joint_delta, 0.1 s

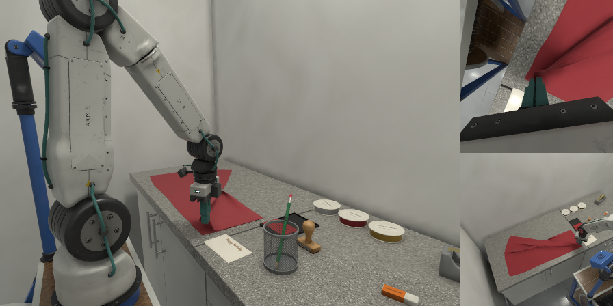R joints -16 -1 144 3 38 -119, 543 65 40, -2 3 -100, 74 67 0, 2. Camera 222 -655 402, 49 85 -20, 86 -50 -3

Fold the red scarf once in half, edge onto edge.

R512515510527481483538
